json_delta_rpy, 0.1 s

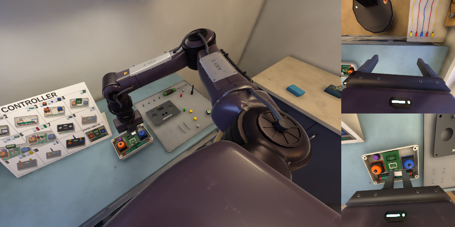R 465 -166 83, -1 0 -100, -27 -96 0, 21. L 338 280 232, 0 0 -100, 24 97 0, 110. Base. Head -46 52. Camera 108 -52 652, 43 -45 -78, -72 -70 0

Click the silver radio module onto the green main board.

{"right": {"position": {"x": 2.1, "y": 5.0, "z": -11.0}, "rotation": {"roll": 0.0, "pitch": 0.0, "yaw": 1.2}, "grip": 0.00}}
